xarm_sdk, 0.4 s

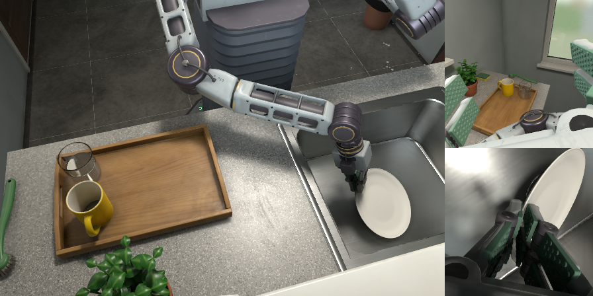R 673 134 830, 28 31 -91, 63 66 42, 5. L 370 -72 1376, 37 -93 -7, -88 -37 31, 112. Camera 1037 -338 1708, -54 13 -83, 25 97 -1
right.set_servo_cartesian([672.9, 134.4, 830.3, 155.4, -0.3, 136.6])
right.set_gripper_position(41)
left.set_servo_cartesian([369.9, -72.0, 1376.2, 102.8, -71.4, 9.5])
left.set_gripper_position(850)

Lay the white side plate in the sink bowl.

right.set_servo_cartesian([664.6, 125.8, 783.8, 156.3, -0.3, 136.5])
right.set_gripper_position(1)
left.set_servo_cartesian([370.1, -71.9, 1376.1, 102.9, -71.4, 9.4])
